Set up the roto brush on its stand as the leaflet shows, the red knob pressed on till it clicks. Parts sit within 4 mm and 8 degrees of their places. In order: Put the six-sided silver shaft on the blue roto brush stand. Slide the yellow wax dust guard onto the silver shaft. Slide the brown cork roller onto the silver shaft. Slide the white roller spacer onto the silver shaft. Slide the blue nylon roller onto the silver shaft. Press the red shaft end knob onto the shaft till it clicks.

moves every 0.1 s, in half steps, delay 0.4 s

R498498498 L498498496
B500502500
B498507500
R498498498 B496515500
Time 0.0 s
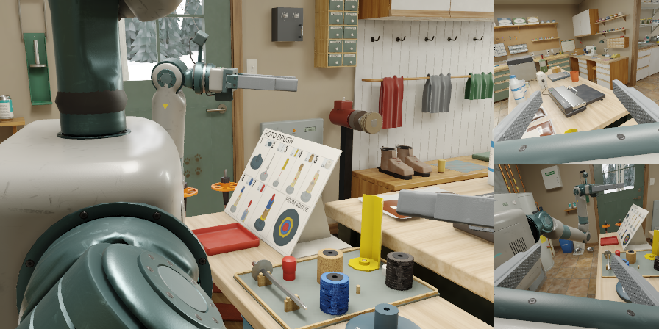C512 R553539374439513578577532555128e566602285 L527514513600507494494498400128e450593518

B494524500
B493531499
B491538499
B489545499
L498498500 B487551500
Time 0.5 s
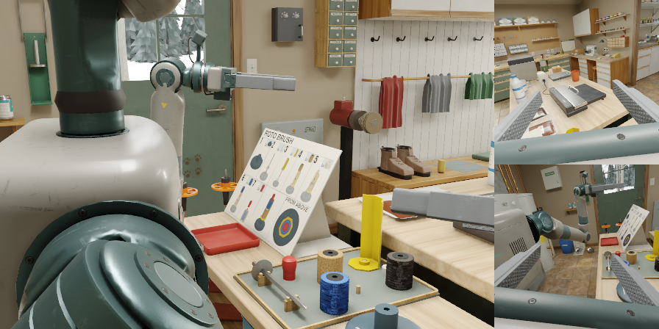C512 R551539377439513578577532555128e565602288 L526513516600507494494498400128e449593520

B486556499
B486560499
B485565499
B484568500
B483570499
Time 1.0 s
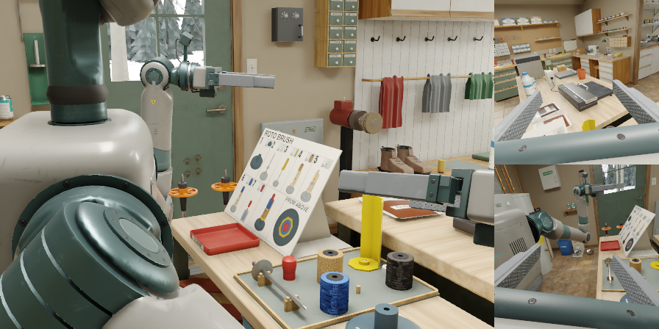C512 R541538398439513578577532555128e555602307 L515514537600507494494498400128e440593539

B482572499
B482573499
B483572499
B483571499
B483569499
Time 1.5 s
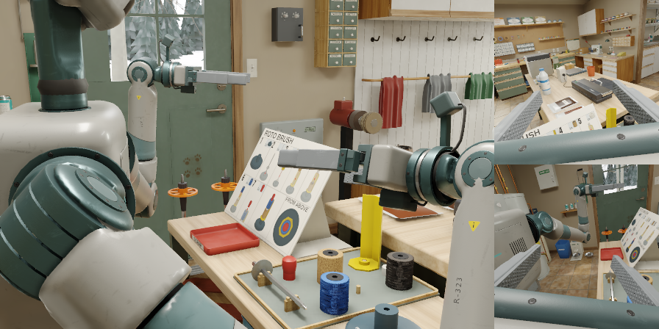C512 R525538430440513579577532554128e540602338 L500514569600507493493498400128e425593571

B484566499
B485562500
B486558500
B487553499
B489547499
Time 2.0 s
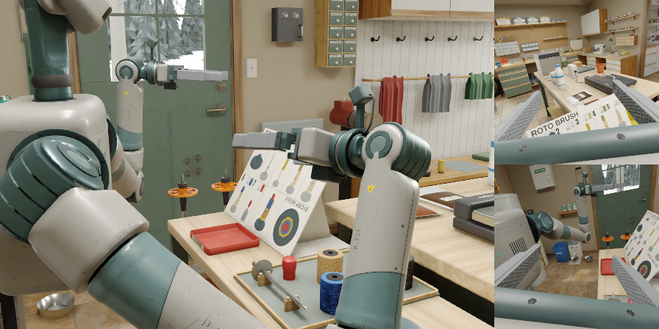C512 R508538464440513579578532554128e522602372 L484514603599507493493498400128e408593605

B490540499
B492533500
B493527500
B495519500
B497511499
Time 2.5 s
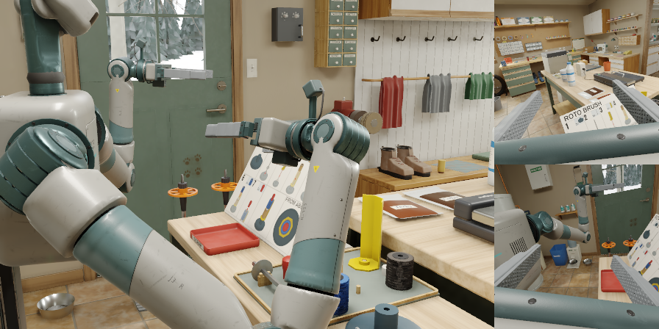C512 R495538490440513579578532554128e509602399 L471514629599507493493498400128e395592632

hold
hold
hold
hold
hold
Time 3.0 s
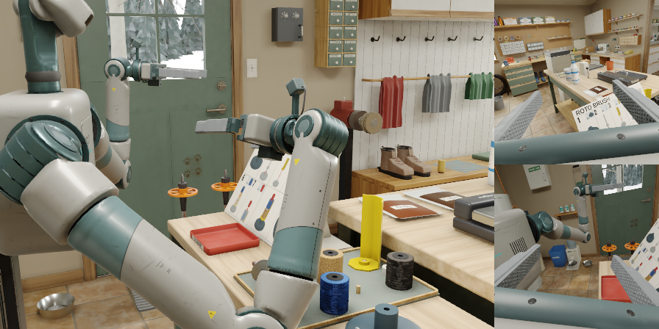C512 R490538499440513579578532554128e503602410 L466514639599507492493498400128e390592644

R500502498496502502460
R504508494490506507460
R505514490483510513460
R507520487477514518460
R509526485471516522460
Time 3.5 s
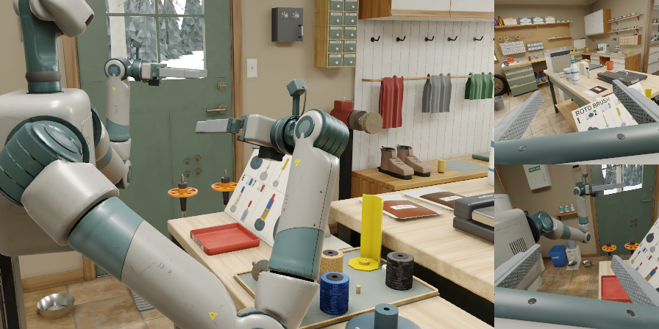C512 R490538499440513579578532554128e503602410 L467514639599507493493498400128e390593644

R511530485468518524460
R511530485468520526460
R513530485468520526500
R511530483470522526460
R513530483470522526482
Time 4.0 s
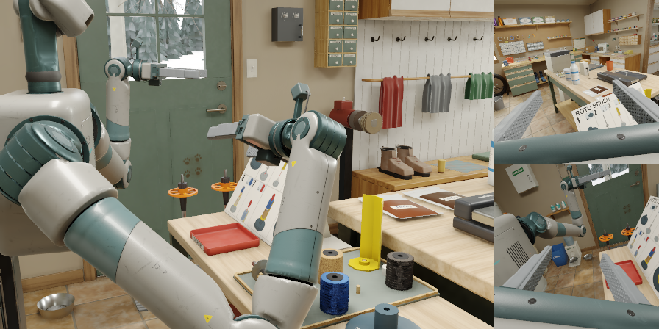C512 R492543497445519582577549541088e502600403 L467514639599507493493498400128e390593644

R511532485472522526500
R511534485472522526500
R513534485472524526500
R513534483472526528500
R513534483474526528500
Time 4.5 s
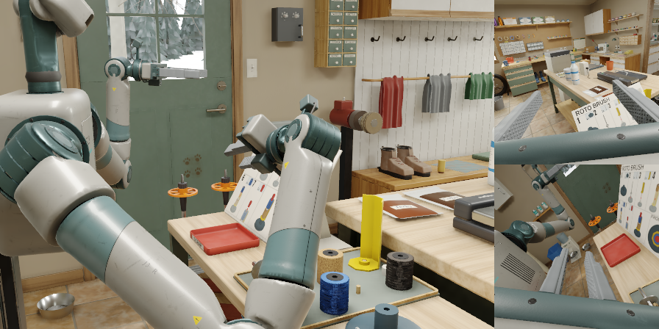C512 R495550494454528584569571514030e500596391 L467514639599507493493498400128e390593644

R511534483474528528500
R513536485476528526500
R511536483476528526500
R513538483476528526500e482488467
R513538483478530528500
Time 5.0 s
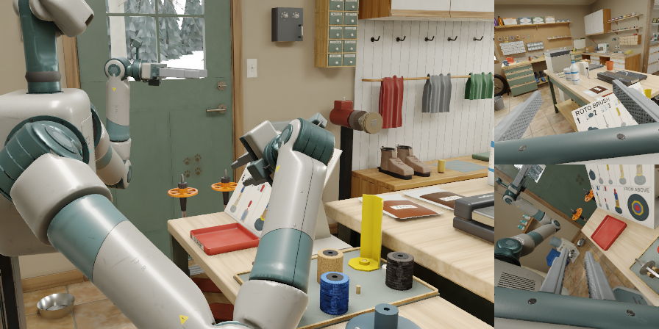C512 R498557491463537585553584486030e496591380 L467514639599507493493498400128e390593644

R513540483478532526500
R511540485480532525500
R511540483480532525500
R513542483482532527500
R513542483482532525500
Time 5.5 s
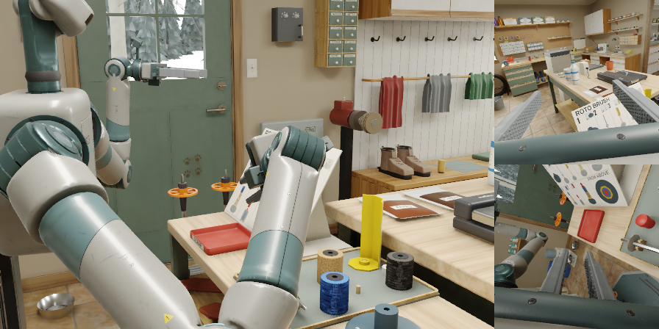C512 R502566488473546585529588461030e492588372 L467514639599507493493498400128e390593644

R513544483484534525500
R513544483484534525500
R513544483484536525500
R511546483486536525500
R513546483486536525500
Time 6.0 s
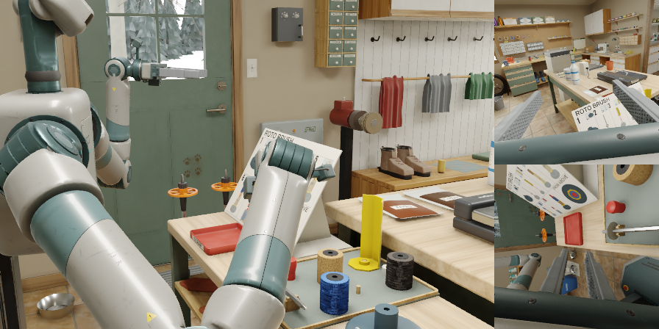C512 R504575485483554582500584445030e487584365 L467514638599507493493498400128e390593644

R513546483488536525500
R513546483488538525500
R513546483490538523500
R513548483490538523500
R511550489492538523500
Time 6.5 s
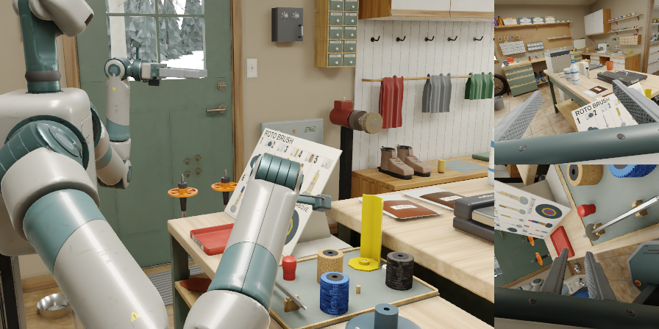C512 R508585482494561579468574441030e482583359 L467514638599507493493498400128e390593644

R512554495492540523500
R510556505491538521500
R509558515493536519500
R507550520495528514500
R505538516497522510500
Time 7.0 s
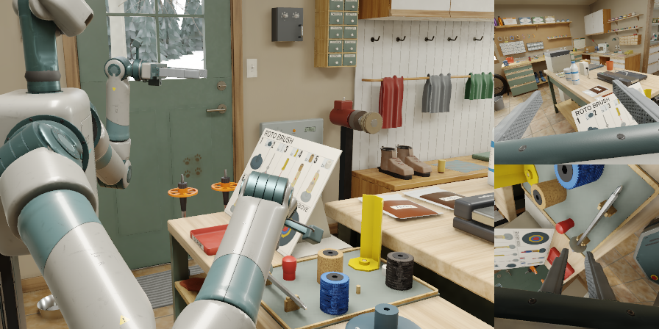C512 R511596479505567574439561449030e478583356 L467514638599507493493498400128e390593644

R503520508
R500508502
hold
hold
hold
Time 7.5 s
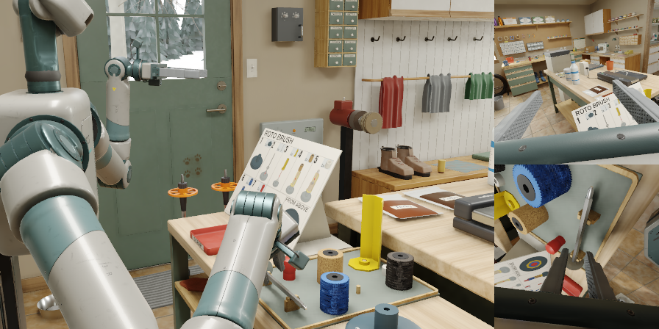C512 R513607482512571570422550463030e478590360 L467514639599507493493498400128e390593644

hold
hold
R498498498
hold
R498498496
hold
R498498498
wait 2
R502508506
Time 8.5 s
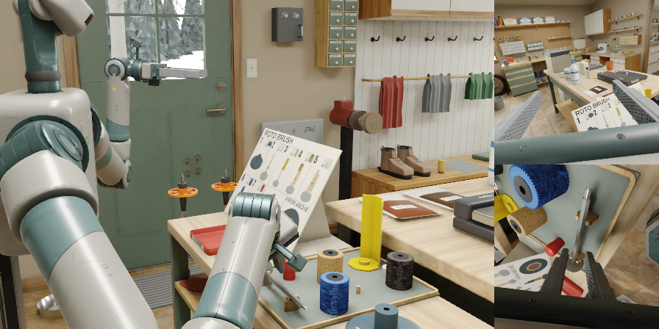C512 R513608482513571569422550463030e478591361 L467514638599507493493498400128e390593644

R507518514
R508528524
R506532528
R504530528
R504526524
R501516516500502500500
R501508508
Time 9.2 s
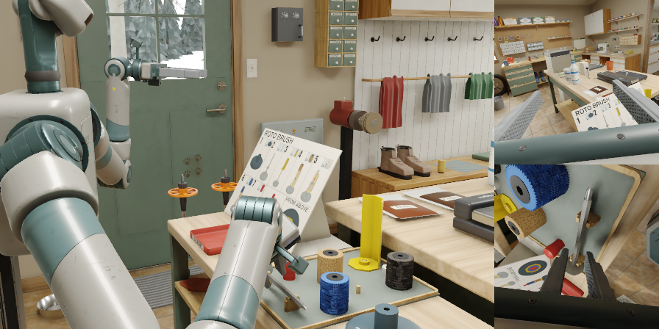C512 R514611485513571569422550463030e479593363 L467514638599507493493498400128e390593644

hold
R500498498500500500500
hold
hold
R498498498500500500470
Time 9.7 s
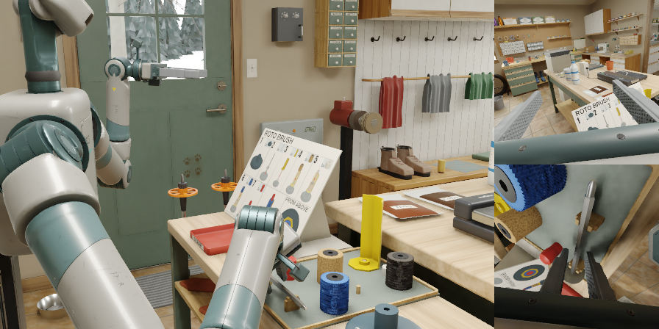C512 R515616489513571569421550464030e479598368 L467514639599507493493498400128e390593644

hold
hold
hold
R500496498
R498482498
R500462498
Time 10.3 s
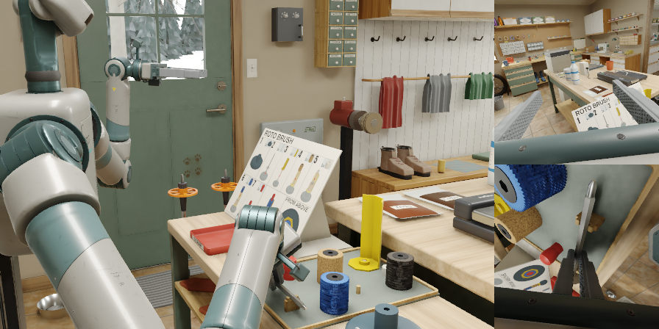C512 R515616489513571569421550464009e480598368 L467514639599507493493498400128e390593644

R502430496498498496500
R507410489493494490500
R517410479489488481500
R526426470482482473500e550434500
R534440464478480467500
R535448461478480466500
R535452461478478466500
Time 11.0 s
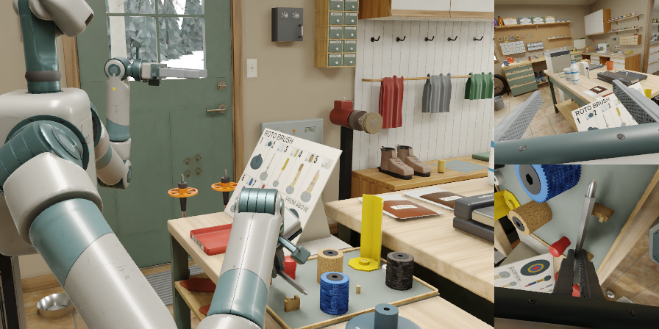C512 R515606489514572568423551462009e485594369 L467514638599507493493498400128e390593644

R535454461478478466500
R537452461476478466500
R537452461476480466500
R537454461475480464500
R537456461477478464500
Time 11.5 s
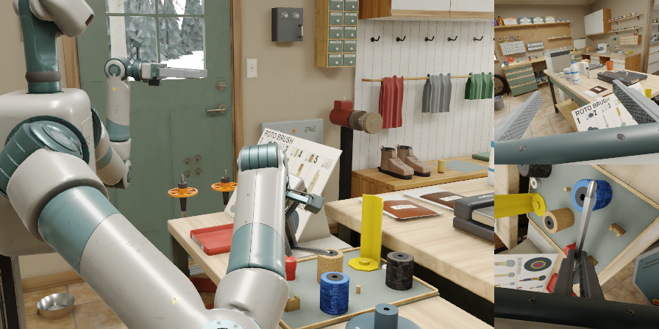C512 R522593482522578558443559443009e494581369 L467514639599507493493498400128e390593644

R539458461477478464500
R541460459478478466500
R541462459476480466500
R541466457476480466500
R543470457475480464500
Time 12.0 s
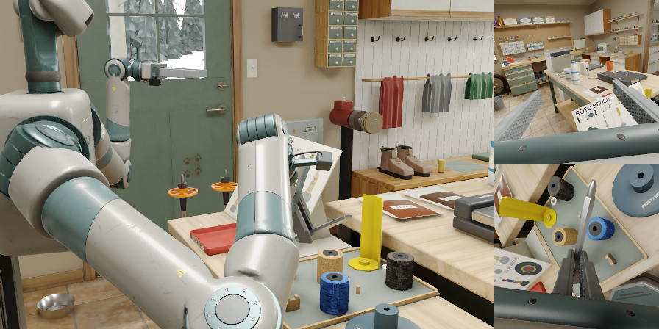C512 R531583474535581548470558425009e498571368 L467514639599507493493498400128e390593644

R543476457477478464500
R545478457477478464500
R545480455478478466500
R547482455476478466500
R547484455476478466500
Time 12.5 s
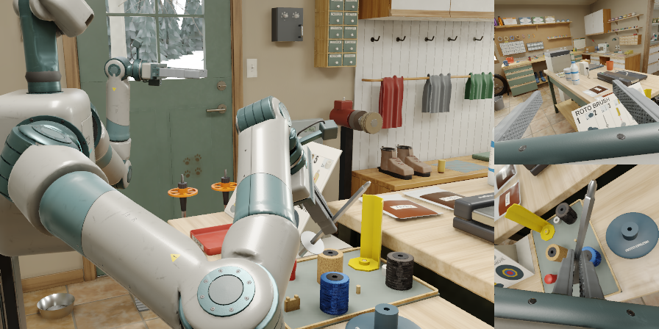C512 R540576465548578540497547412009e497564364 L467514639599507493493498400128e390593644

R547488455475478464500
R545492455477480464500e455488459
R545504455478480466500
R543516457480482469500
R534530464484484475500 L498498498
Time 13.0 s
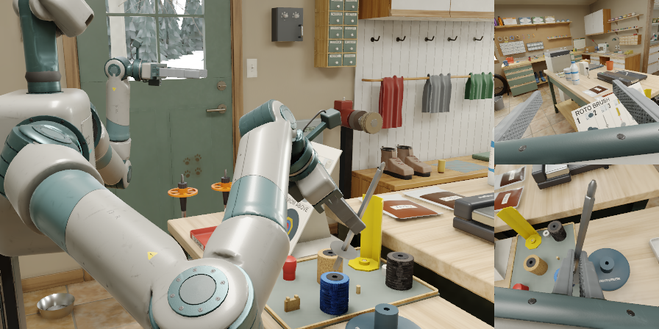C512 R551572456562570536523527407009e491561357 L467514638599507493493498400128e390593644

R522534474489490483500
R509526487
R504512494498498496500
hold
hold
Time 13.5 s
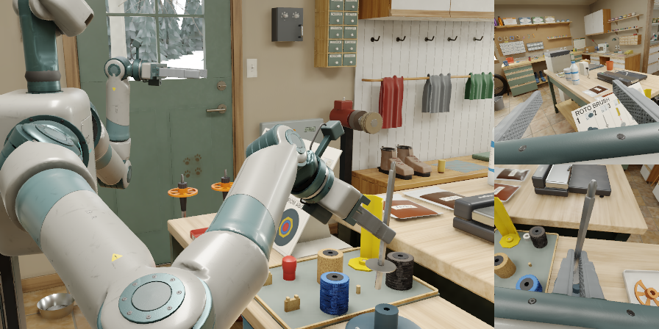C512 R561574446572559535541504409009e480560348 L467514638599507493493498400128e390593644

hold
R496502500500502500500
R496506500
R496510502500502498500
R498512500
R498512500
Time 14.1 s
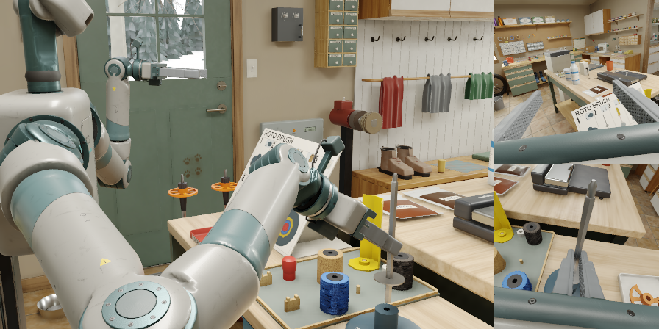C512 R563578445574557535543500410009e477561347 L467514638599507493493498400128e390593644

R498512498
R498514498
R498518498
R498526500
R498534498
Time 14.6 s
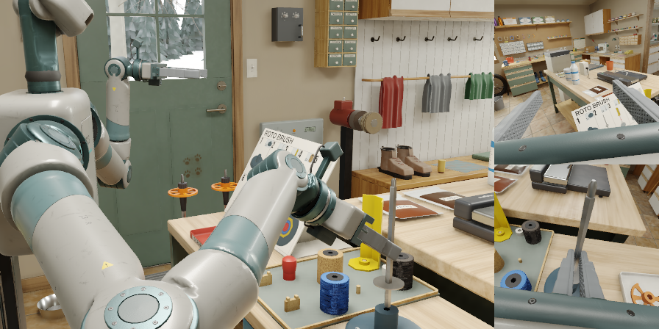C512 R563581445575557534542499409009e477562347 L467514638599507493493498400128e390593644

R498534498
R498530498
R498524498
R498520498
hold
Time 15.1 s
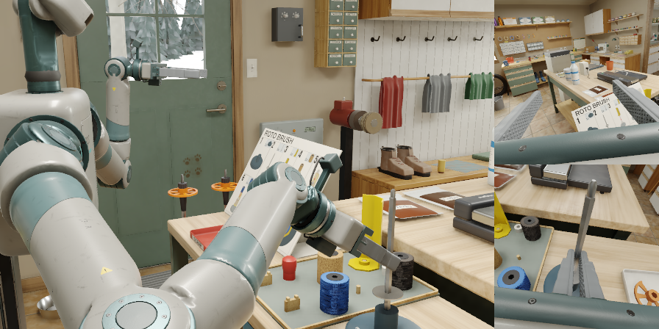C512 R563586445575557535542500409009e476564347 L467514638599507493493498400128e390593644

hold
hold
R498500500500500500520
hold
hold
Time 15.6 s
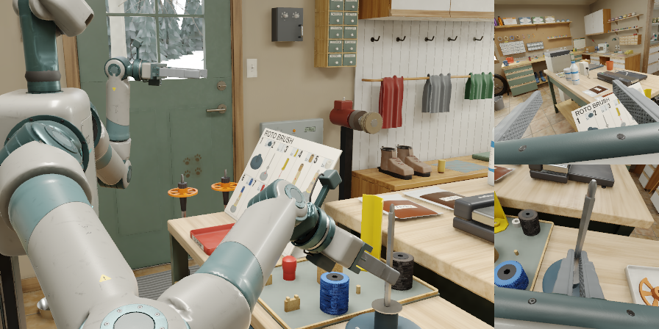C512 R563592445575557535542500409009e475566346 L467514638599507493493498400128e390593644

hold
R496498498
R487492493
R475482488
R458470479
R446462474
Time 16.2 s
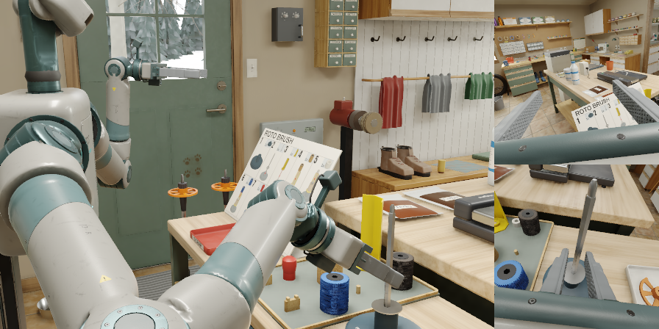C512 R563592445575557535542500409029e475567347 L467514638599507493493498400128e390593644

R448464476
R457472481
R475484490
hold
hold
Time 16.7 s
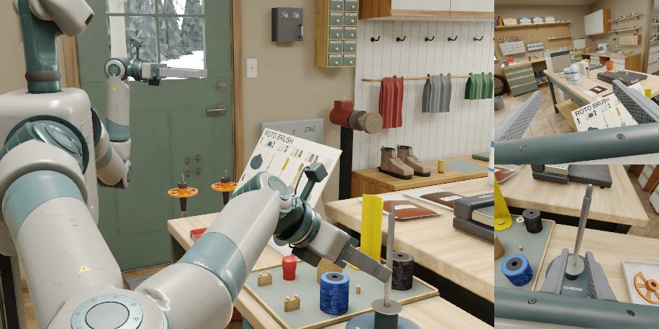C512 R555587441575557535542500409029e471562343 L467514638599507493493498400128e390593644

hold
hold
R495492514500500502540e521504513
R492486533498500504540
R491474565496500506540
R488468589495500508530
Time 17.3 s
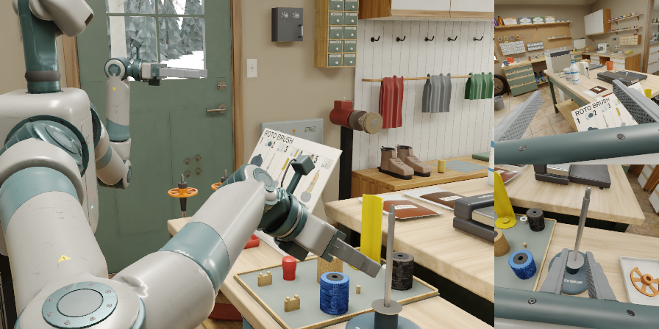C512 R551584440575557535542500409029e467557340 L467514638599507493493498400128e390593644

R484460609495500510500
R482456620495500512500e646524636
R481454624495500512500e643504650
R483456626493500513500e634488659
R491464625493500513500e616482662
